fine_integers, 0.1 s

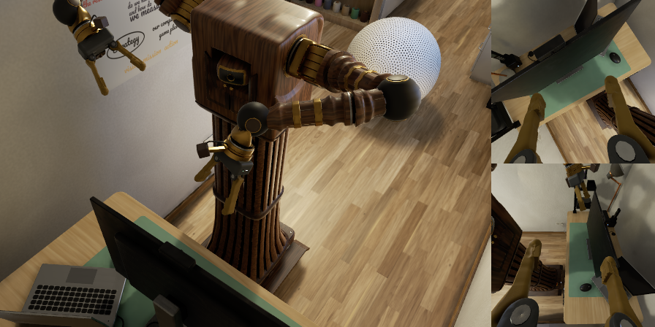R 430 -119 1412, 2 81 -59, 97 -16 -19, 100. L 496 229 1279, 43 -18 -88, -28 -96 6, 100. Camera 974 643 2035, -57 -39 -72, -60 80 3
43038,-11916,141179,-18262,-14030,-7377,10000,49556,22873,127886,29062,-3963,7029,10000

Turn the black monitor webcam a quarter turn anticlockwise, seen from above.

43021,-11910,141180,-18270,-14031,-7376,10000,51974,22309,126431,30127,-2300,6907,10000
